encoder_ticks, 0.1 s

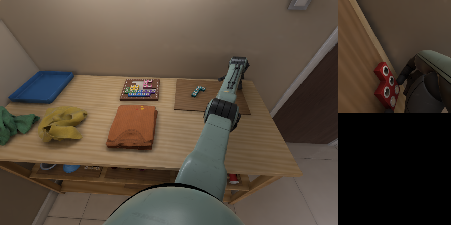R joints 22 68 31 -11 -53 -30, 884 -377 17, 0 -52 -86, 100 0 0, 35, tips 21 19 135, 21 94 136, 8 52 89, -13 48 79. Torso joints 408. Base. Camera 108 6 586, 66 5 -75, 8 -100 0
2298,2825,2398,1918,1441,1711,35,21,19,135,21,94,136,8,52,89,-13,48,79,408,0,0,2048

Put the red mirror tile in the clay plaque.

2299,2827,2388,1918,1448,1712,28,22,24,128,22,89,131,8,52,89,-13,48,79,408,0,0,2048
